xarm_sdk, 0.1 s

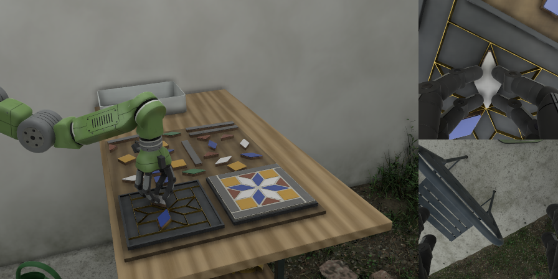R 446 -268 137, 0 0 -100, 0 100 0, 126, tips 18 -74 147, 18 74 147, -18 74 147, -18 -74 147. L 567 305 49, 0 0 -100, 46 89 0, 9, tips 19 11 145, 18 -14 146, -18 -13 146, -18 12 146. Base. Camera 1052 -509 630, -33 85 -41, 94 35 -5
right.set_servo_cartesian([445.8, -267.7, 136.9, 180.0, -0.1, 180.0])
right.set_gripper_position(850)
right.move_thumb(18.4, -73.8, 146.7)
right.move_index(18.4, 73.6, 146.7)
right.move_middle(-18.4, 73.6, 146.7)
right.move_ring(-18.4, -73.6, 146.7)
left.set_servo_cartesian([567.2, 304.8, 48.7, 180.0, -0.1, 152.3])
left.set_gripper_position(60)
left.move_thumb(19.0, 10.8, 145.4)
left.move_index(18.4, -14.0, 146.0)
left.move_middle(-18.4, -12.8, 145.8)
left.move_ring(-18.4, 12.1, 146.0)
base.move(0.0, 0.0, 0.0)

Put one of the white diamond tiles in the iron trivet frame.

right.set_servo_cartesian([445.8, -267.6, 136.9, 180.0, 0.0, 180.0])
left.set_servo_cartesian([567.6, 305.2, 43.9, 179.9, 0.0, 152.3])
left.set_gripper_position(0)
left.move_thumb(18.0, -1.7, 139.8)
left.move_index(18.4, 6.0, 137.0)
left.move_middle(-18.4, 6.7, 136.3)
left.move_ring(-18.4, -7.9, 136.0)
base.move(0.1, 0.0, 0.0)
